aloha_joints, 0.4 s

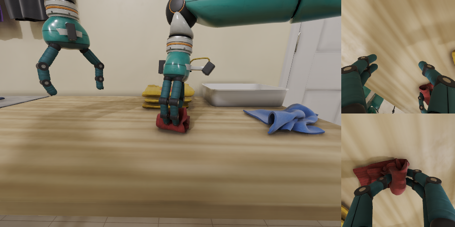R joints 110 38 -71 81 96 -90 -95, 527 -8 812, -14 7 -99, -94 32 15, 24, tips 0 -21 146, 12 20 147, -12 20 147. L joints 109 70 -68 92 -84 94 4, 561 237 883, 0 -1 -100, 72 -69 1, 91, tips 0 54 146, 12 -54 147, -12 -54 147. Torso joints 359. Base. Head 0 17. Camera 185 0 926, 96 0 -30, 0 -100 0
[1.903, 1.220, -1.180, 1.614, -1.466, 1.640, 0.073, 0.72, 0.000, 0.054, 0.146, 0.012, -0.054, 0.147, -0.012, -0.054, 0.147, 1.927, 0.668, -1.245, 1.408, 1.669, -1.571, -1.655, 0.19, 0.000, -0.021, 0.146, 0.012, 0.020, 0.147, -0.012, 0.020, 0.147, 0.359, 0.000, 0.000, 0.000, 0.000, 0.300]

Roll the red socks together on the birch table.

[1.901, 1.219, -1.182, 1.613, -1.467, 1.638, 0.072, 0.73, 0.000, 0.055, 0.146, 0.012, -0.054, 0.147, -0.012, -0.054, 0.147, 1.914, 0.655, -1.229, 1.317, 1.760, -1.588, -1.731, 0.04, 0.000, -0.009, 0.142, 0.012, 0.010, 0.144, -0.012, 0.010, 0.144, 0.360, 0.000, 0.000, 0.000, 0.000, 0.300]
